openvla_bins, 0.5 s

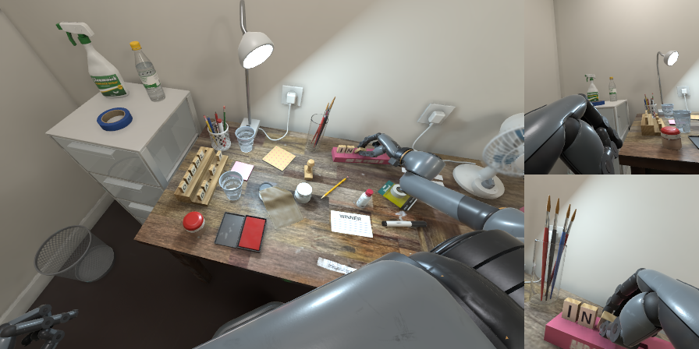R 386 -97 804, -48 17 86, 7 -97 23, 7, tips 18 34 124, 24 57 124, 6 57 125, -14 43 56. L -386 283 416, 43 -10 90, 32 95 -5, 0, tips 24 -44 81, 23 -47 124, 6 -44 75, -13 -40 67. Base. Head -22 52. Camera 637, 0 -62 -79

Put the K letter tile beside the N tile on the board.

126 124 135 88 141 120 0 128 128 128 128 128 128 128 128 128 128 128 128 128 128 128 128 128 128 0 128 128 128 128 128 128 128 128 128 128 128 128 128 128 128 128 128
